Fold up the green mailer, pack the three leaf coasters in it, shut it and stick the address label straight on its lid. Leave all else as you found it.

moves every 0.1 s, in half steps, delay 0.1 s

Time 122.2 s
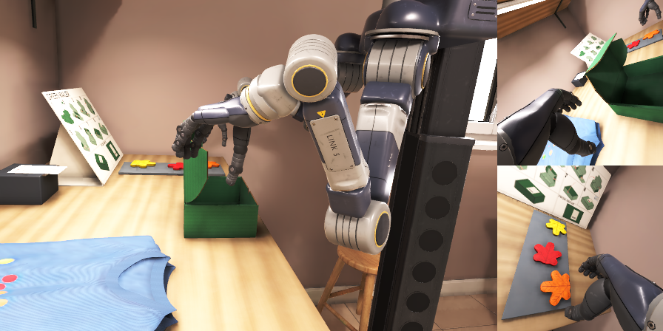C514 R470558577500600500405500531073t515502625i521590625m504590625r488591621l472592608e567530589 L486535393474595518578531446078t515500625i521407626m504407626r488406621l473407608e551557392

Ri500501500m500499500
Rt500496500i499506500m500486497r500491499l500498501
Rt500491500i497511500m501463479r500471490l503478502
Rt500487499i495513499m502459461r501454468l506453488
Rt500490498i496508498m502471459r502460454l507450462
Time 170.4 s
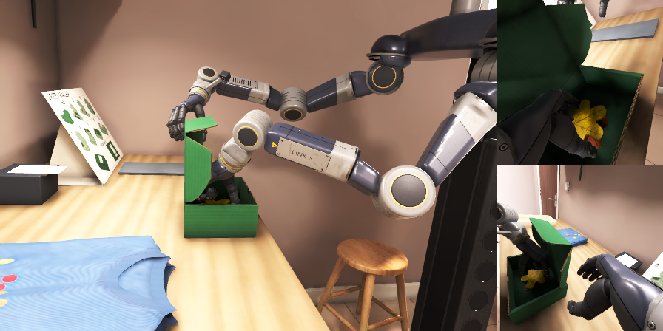C514 R463540494525587457435482426054t515513624i521582626m504581625r487582622l472584609e539516552 L485574449512597520590498457061t515505625i515402625m506457574r490460566l479461560e572545401

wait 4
L504472499
L509446499
L521434495500500503500
L536432491496500505500
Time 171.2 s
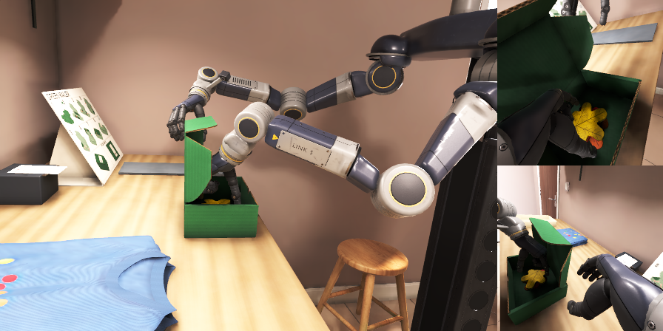C514 R463540494525587457435482426054t515513624i521582626m504581625r487582622l472584609e539516552 L486566449512597520590498457061t515505625i515402625m506457574r490460566l479461560e572544399

L546432479495500506500
L555438463496502505500e516504471
L553454444505502504500
L550470426511504502500
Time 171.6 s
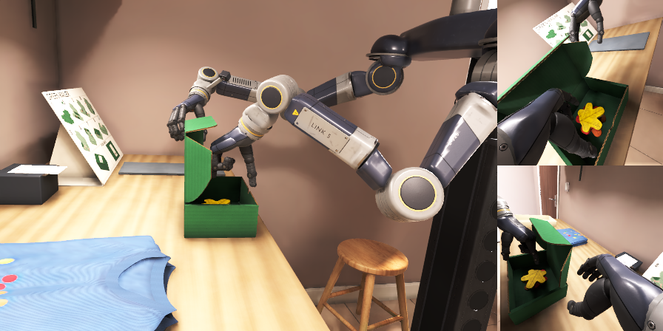C514 R463540494525587457435482426054t515513624i521582626m504581625r487582622l472584609e539516552 L495553444507598518590501457061t515505625i515402625m506457574r490460566l479461560e574545396

L549476420513504501500
L547476419513504501500
L547478419513504501500
L545480426513504501500
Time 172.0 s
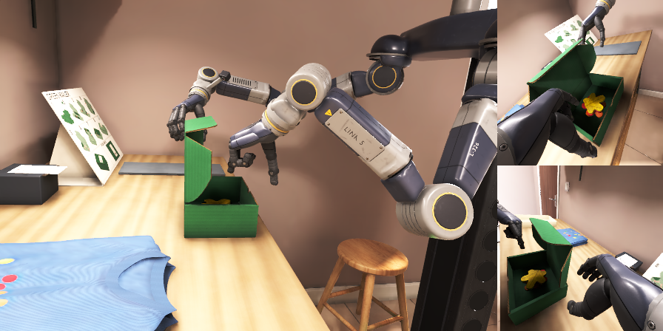C514 R463540493525587457435482426054t515513624i521582626m504581625r487582622l472584609e539516552 L505547428506596526589507455061t515505625i515402625m506457574r490460566l479461560e583549390

L529486454508502501500
L510496483503502500500
hold
hold
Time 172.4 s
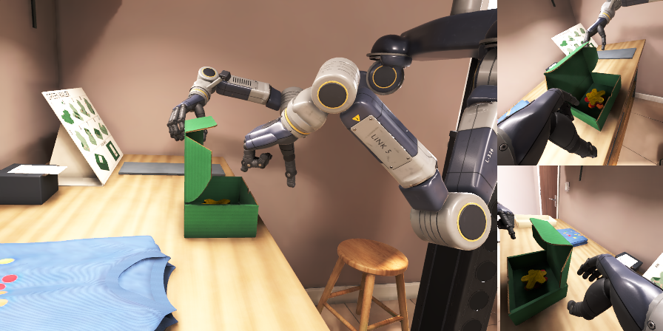C514 R463540493525587457435482426054t515513624i521582626m504581625r487582622l472584609e539516552 L511544418505595532588511454061t515505625i515402625m506457574r490460566l479461560e588550387

hold
L503498500
Lm500500501
Lt500501500i501498500m499499512r500501505l500501501
Lt500504499i504495499m498488532r499499525l502503513
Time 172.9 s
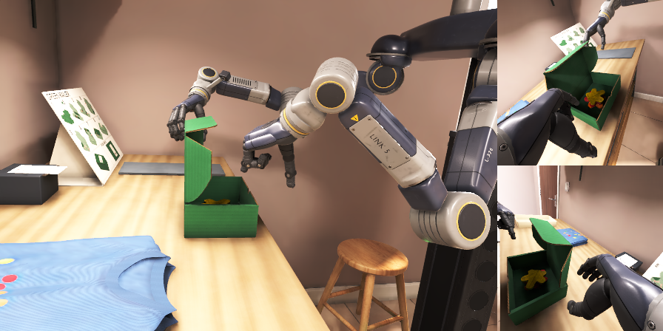C514 R463540494525587457435482426054t515513624i521582626m504581625r487582622l472584609e539516552 L511544418506595532588510454061t515505625i515401625m506457578r490460567l479461560e587550387

Lt500506499i505494499m498459546r496472550l499491538
Lt500506499i504495499m499446537r496443549l493458546
Lm500456516r499443528l491438529
Li501499500m500473502r501461505l495447504
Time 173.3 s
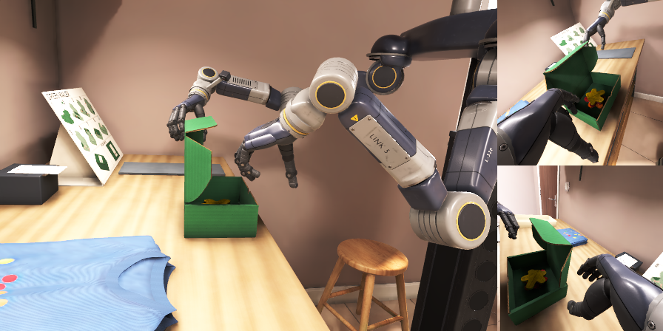C514 R463540494525587457435483426054t515513624i521582626m504581625r487582622l472584609e539516552 L511544418506595532588510454096t515512623i520394624m504406626r487412624l473424610e587550387

Lr501481498l499475494
Lr500491498l500490495
Lm500498500
hold
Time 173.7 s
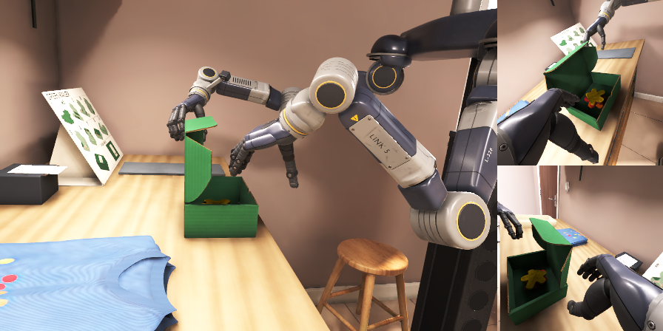C514 R463540494525587457435482426054t515513624i521582626m504581625r487582622l472584609e539516552 L511544418506595532588510454096t515512623i521394624m504394625r488393622l472399604e587550387

L496498488t500487501i500508501m500509500r500508500l501509504
L485494469504500499500t500484501i500512501m500512500r500512500l501509505
L477492455507500500500t500486501i500511500m500512500r500512500l501508504
L474492450506500501500t500488500i500507499m500512500r500512500l500508503
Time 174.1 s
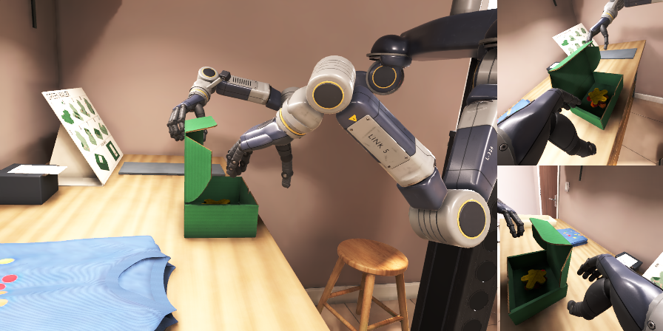C514 R463540494525587457435482426054t515513624i521582626m504581625r487582622l472584609e539516552 L508544414506594534588511454079t515499624i521406627m504404625r488403622l472404607e586549386

L473492453506500501500t500494500i500508499m500512500r500512500l500511502
L469492458506500501500t500494500i500510500m500506500r500510500
L465492466507500500500t500496500i500504500m500505500r500505500
L461492477507500500500t500501500m500501500r500503500
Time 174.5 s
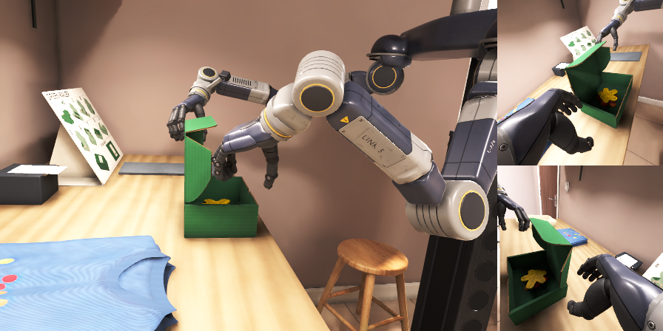C514 R463540493525587457435482426054t515513624i521582626m504581625r487582622l472584609e539516552 L500542403506592539588513454059t515489624i521416626m504416625r488417622l473416609e581543381

L456492487507500500500t500493500i500503500m500503500r500501500
L455494496507500500500t500499500i500503500
L456494504507500500500t500493500i500503500m500502500
L457494509507500500500t500502500
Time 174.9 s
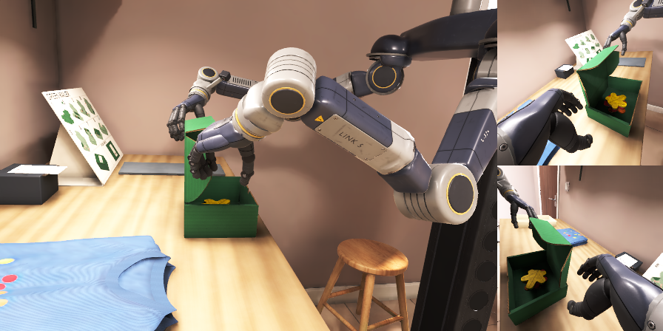C514 R463540493525587457435483426054t515513624i521582626m504581625r487582622l472584609e539516552 L490541402507589544588515455053t515486625i521418626m504418625r488418622l472416609e574536381

L457494509507500500500t500502500
L455494510506500501500
R498496494497502492500 L462494513509498496500
R492494481492508479500 L470494517517492485500
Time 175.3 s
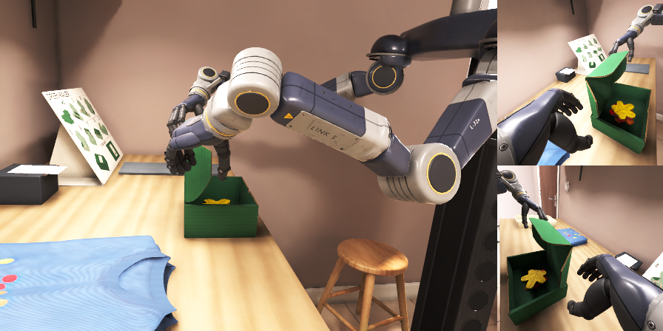C514 R463540493527586456434483427054t515513624i521582626m504581625r487582622l472584609e539516551 L480539405509586550588516456054t515488624i521419626m504419625r488418622l472416609e567529382

R487492472490512470500 L474494519522488476500
R485490469489512468500 L475494520523486474500
R491490467489512468500 L479494522521486475500
R499492464488512469500 L485494531521488478500
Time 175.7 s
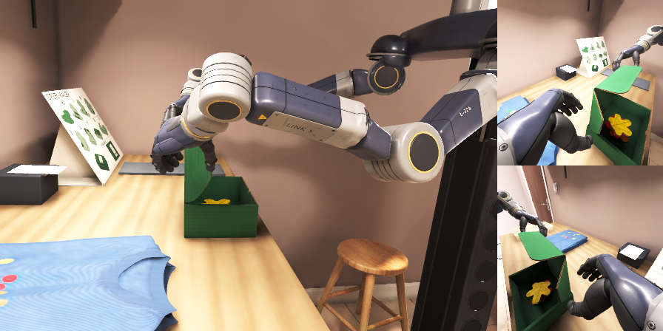C514 R460538486542574447425495434054t515513624i521582626m504581625r487582622l472584609e533510542 L474538410520574565594505466054t515488624i521419626m504419625r488418622l472416609e561522385

R516496461492508479500 L501496542515490484500
R540500456497504492500e517534520 L521500556e515538511
R554504456498502501500 L533504563502500503500
R558508458498500514500 L535508561498500514500
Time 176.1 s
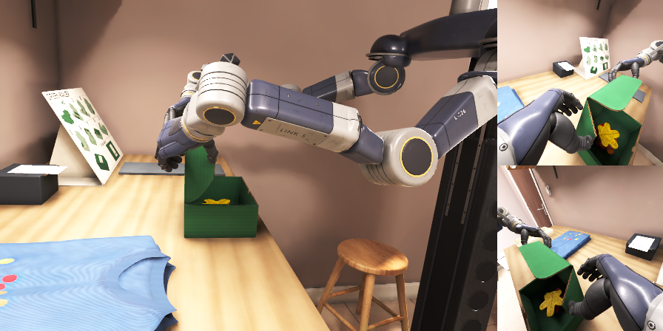C514 R466538476546567442422499437054t514512624i521582626m504581625r487582622l472584609e536517545 L477538421521568571595501470055t514489624i521418626m504419625r488418622l472416609e564529388

R553514464494500526500t501500501 L533514553496500525500t501499500
R547522483493500532500t501501501 L539522533493500532500i501501500r500504500l500503500
R544528500492500533500 L543528516493500535500t501493500i500503500m500502500r500506500l500505500
R543536508492500533500t501502500 L545538507495502534500t500492500i500504500r500505500
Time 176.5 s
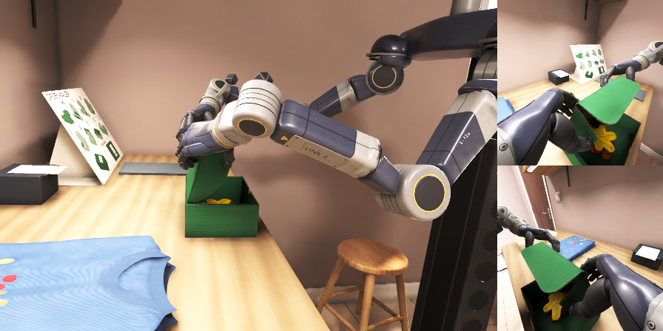C514 R475542472532573440424482438056t515511625i521582626m504581625r487582622l472584609e545528550 L483542429507573568594518471056t515489624i521417626m504419625r488420622l472418609e572541392

R541544509493500535500i500499500r500496500l500497500 L542548504495502534500i500505500l500503500
R535550511493500535500t500506500i500496500m500499500r500494500l500494500e568560502 L537556500493500532500m500502500r500502500l500502500
R527544517493500532500t500507500m500498500 L531554495494500529500t501497500
R522504531496502522500r500497500 L516536495496502518500t501499500i499503500r500501500
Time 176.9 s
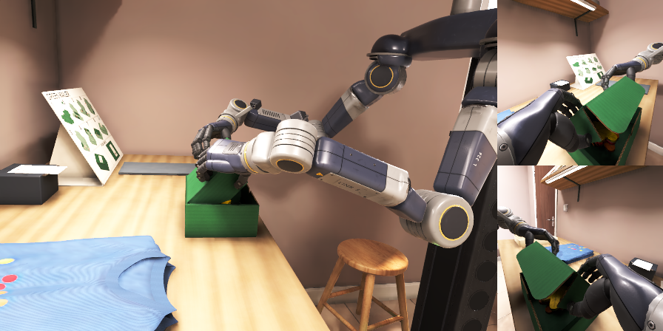C514 R483553475510575435433457440052t514513625i521580626m504581625r487577622l472579609e564545552 L492553429486575564585543469050t514484625i521419626m504420625r488423622l472422609e590555398

R525464541499506516500t501507499i500496499m500497500r500497500l500498500 L505516496t502501500i499501500m500501500r500501500
R542450534498510518500t501497500i500503500m500502500r500505500l500506500
R556454516498512524500 Lt501501500
R554464493502516526500 Lr499500500
